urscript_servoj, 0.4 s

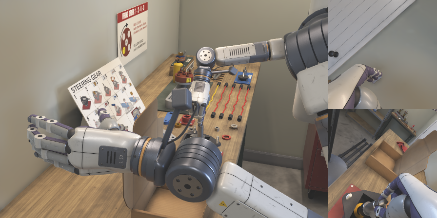R joints 46 50 -61 83 101 -73 -84, 489 -241 155, 0 0 -100, -24 97 0, 2, tips 15 35 124, 16 58 125, 7 45 62, -10 42 56, -22 42 51. L joints -33 18 49 136 54 -24 75, 400 466 458, 91 -40 3, -40 -91 -9, 96, tips 15 12 123, 21 -106 124, 4 -106 125, -13 -107 122, -28 -104 102. Torso joints 927. Base. Camera -19 886 725, 46 -79 -39, -86 -51 2
servoj([0.8063, 0.8696, -1.0711, 1.4555, 1.7691, -1.2821, -1.4675]) # right
rq_move(250) # right
set_thumb([0.015, 0.035, 0.124]) # right
set_index([0.016, 0.058, 0.125]) # right
set_middle([0.007, 0.045, 0.062]) # right
set_ring([-0.010, 0.042, 0.056]) # right
set_little([-0.022, 0.042, 0.051]) # right
servoj([-0.5705, 0.3220, 0.8616, 2.3652, 0.9437, -0.4157, 1.3175]) # left
rq_move(0) # left
set_thumb([0.015, 0.012, 0.123]) # left
set_index([0.021, -0.106, 0.124]) # left
set_middle([0.004, -0.106, 0.125]) # left
set_ring([-0.013, -0.107, 0.122]) # left
set_little([-0.028, -0.104, 0.102]) # left
set_torso([0.927])
set_base([0.000, 0.000, 0.0000])

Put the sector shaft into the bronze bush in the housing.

servoj([0.7992, 0.8629, -1.0720, 1.4427, 1.7651, -1.2765, -1.4788]) # right
rq_move(255) # right
set_thumb([0.018, 0.061, 0.112]) # right
set_index([0.021, 0.034, 0.114]) # right
set_ring([-0.011, 0.042, 0.056]) # right
set_little([-0.021, 0.041, 0.052]) # right
servoj([-0.5730, 0.3223, 0.8625, 2.3648, 0.9465, -0.4132, 1.3165]) # left
set_base([0.000, 0.000, 0.0001])
